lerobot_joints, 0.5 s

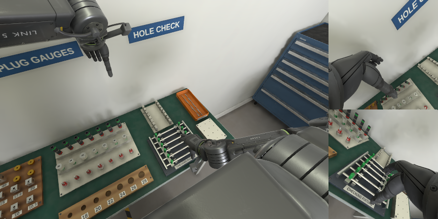R joints -14 73 -45 138 -14 -58 85, 300 -251 947, 8 1 -100, 100 2 8, 75, tips 12 -4 105, 20 84 105, 5 83 106, -8 34 55, -18 33 50. L joints 120 5 -110 84 -95 69 -99, 562 -65 1278, 0 0 -100, -100 0 0, 81, tips 13 10 103, 18 -89 104, 3 -90 105, -11 -90 102, -24 -88 86. Torso joints 893. Base. Head -29 52. Camera 120 -39 1556, 54 -30 -79, -48 -88 0
{"right_j1.pos": -14.5, "right_j2.pos": 72.8, "right_j3.pos": -45.2, "right_j4.pos": 137.8, "right_j5.pos": -14.2, "right_j6.pos": -57.6, "right_j7.pos": 84.7, "right_grip.pos": 93, "right_thumb_x.pos": 12.3, "right_thumb_y.pos": -4.4, "right_thumb_z.pos": 104.7, "right_index_x.pos": 19.8, "right_index_y.pos": 83.7, "right_index_z.pos": 105.4, "right_middle_x.pos": 5.4, "right_middle_y.pos": 83.2, "right_middle_z.pos": 105.6, "right_ring_x.pos": -8.0, "right_ring_y.pos": 33.9, "right_ring_z.pos": 55.4, "right_little_x.pos": -18.2, "right_little_y.pos": 33.3, "right_little_z.pos": 49.6, "left_j1.pos": 120.2, "left_j2.pos": 5.5, "left_j3.pos": -110.1, "left_j4.pos": 84.4, "left_j5.pos": -95.1, "left_j6.pos": 68.8, "left_j7.pos": -98.9, "left_grip.pos": 100, "left_thumb_x.pos": 12.7, "left_thumb_y.pos": 10.3, "left_thumb_z.pos": 103.3, "left_index_x.pos": 17.7, "left_index_y.pos": -89.1, "left_index_z.pos": 104.2, "left_middle_x.pos": 3.3, "left_middle_y.pos": -89.6, "left_middle_z.pos": 105.2, "left_ring_x.pos": -10.5, "left_ring_y.pos": -90.1, "left_ring_z.pos": 102.1, "left_little_x.pos": -23.7, "left_little_y.pos": -87.9, "left_little_z.pos": 85.7, "t1.pos": 892.6, "forward.pos": 0.0, "left.pos": 0.0, "turn_left.pos": 0.0, "pan.pos": -28.6, "tilt.pos": 51.6}

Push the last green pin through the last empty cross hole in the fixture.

{"right_j1.pos": -14.9, "right_j2.pos": 97.6, "right_j3.pos": -41.3, "right_j4.pos": 139.7, "right_j5.pos": -5.2, "right_j6.pos": -44.6, "right_j7.pos": 98.7, "right_grip.pos": 100, "right_thumb_x.pos": 12.3, "right_thumb_y.pos": -10.1, "right_thumb_z.pos": 103.7, "right_index_x.pos": 19.8, "right_index_y.pos": 89.7, "right_index_z.pos": 104.4, "right_middle_x.pos": 5.4, "right_middle_y.pos": 89.9, "right_middle_z.pos": 105.3, "right_ring_x.pos": -8.1, "right_ring_y.pos": 34.3, "right_ring_z.pos": 55.4, "right_little_x.pos": -18.0, "right_little_y.pos": 33.3, "right_little_z.pos": 49.2, "left_j1.pos": 120.2, "left_j2.pos": 5.6, "left_j3.pos": -110.1, "left_j4.pos": 84.5, "left_j5.pos": -95.1, "left_j6.pos": 68.9, "left_j7.pos": -98.9, "left_grip.pos": 100, "left_thumb_x.pos": 12.7, "left_thumb_y.pos": 10.3, "left_thumb_z.pos": 103.3, "left_index_x.pos": 17.7, "left_index_y.pos": -89.1, "left_index_z.pos": 104.2, "left_middle_x.pos": 3.3, "left_middle_y.pos": -89.6, "left_middle_z.pos": 105.2, "left_ring_x.pos": -10.5, "left_ring_y.pos": -90.1, "left_ring_z.pos": 102.1, "left_little_x.pos": -23.7, "left_little_y.pos": -87.9, "left_little_z.pos": 85.7, "t1.pos": 892.5, "forward.pos": -0.1, "left.pos": -0.1, "turn_left.pos": 0.0, "pan.pos": -28.6, "tilt.pos": 51.6}
